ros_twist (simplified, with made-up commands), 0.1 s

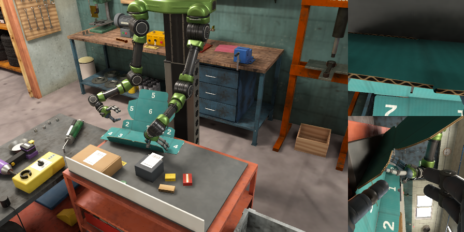R 417 -248 913, 8 100 6, -9 -5 99, 42, tips 0 -30 146, 12 28 147, -12 29 147. L 547 132 853, -42 0 -91, 6 -100 -3, 120, tips 0 67 148, 12 -69 148, -12 -72 147. Base. Camera 1819 942 1968, -76 -40 -52, -45 89 -4

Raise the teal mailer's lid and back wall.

right_twist: {linear: {x: 0.090, y: -0.031, z: 0.002}, angular: {x: 0.26, y: 1.32, z: -1.22}}
right_gripper: {position: 0.055}
right_thumb: {thumb_x: 0.000, thumb_y: 0.045, thumb_z: 0.001}
right_index: {index_x: 0.000, index_y: -0.047, index_z: 0.000}
right_middle: {middle_x: 0.000, middle_y: -0.045, middle_z: 0.000}
left_twist: {linear: {x: -0.013, y: 0.032, z: 0.066}, angular: {x: -0.05, y: 0.07, z: 0.31}}
left_gripper: {position: 0.102}
left_thumb: {thumb_x: 0.000, thumb_y: 0.009, thumb_z: -0.002}
left_index: {index_x: 0.000, index_y: 0.000, index_z: 0.000}
left_middle: {middle_x: 0.000, middle_y: 0.000, middle_z: 0.000}
cmd_vel: {linear: {x: 0.000, y: 0.000}, angular: {z: 0.00}}
